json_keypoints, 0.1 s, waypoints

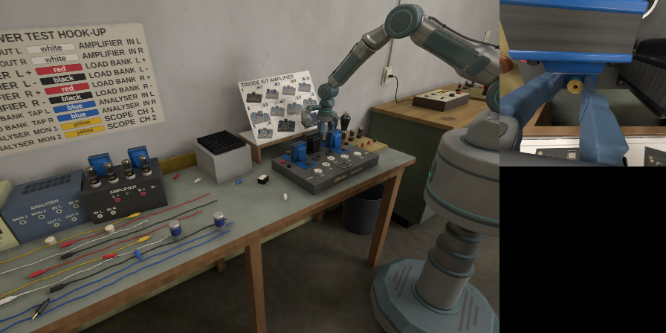R 659 12 56, 4 6 -100, 50 86 7, 32. Base. Camera 107 1128 589, 61 -63 -49, -74 -67 -7
{"arm": {"points": [653.6, 4.7, 175.8, 645.6, -10.8, 54.2, 671.8, 34.1, 57.9]}, "base": [0.0, 0.0, 0.000]}

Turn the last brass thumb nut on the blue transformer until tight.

{"arm": {"points": [653.5, 6.7, 176.4, 650.0, -10.5, 54.8, 662.0, 40.1, 58.5]}, "base": [0.1, -0.5, 0.000]}
